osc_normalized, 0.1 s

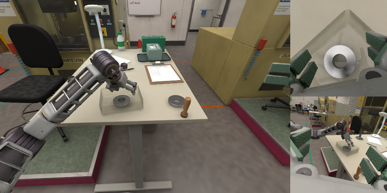R 393 -224 1386, 22 97 -7, 96 -22 -14, 112. L 649 228 1149, 55 -3 -83, -6 -100 -1, 112. Camera 112 15 1518, 79 14 -59, 18 -98 0

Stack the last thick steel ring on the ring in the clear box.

[0.000, 0.000, 0.000, 0.000, 0.000, 0.000, -1.00, 0.012, -0.070, 0.034, -0.001, 0.001, -0.099, -1.00]
